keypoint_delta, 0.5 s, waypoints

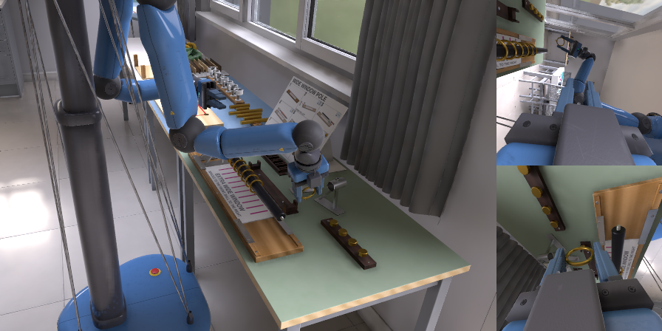R 188 601 1001, 14 92 37, -92 26 -29, 50. L -72 487 1386, 56 0 -83, 0 -100 0, 22. Base. Camera 781, 2 46 89, 100 -4 0

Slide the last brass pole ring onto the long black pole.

R453561491505517442517510434 L500500500500500500500500500 B500500500
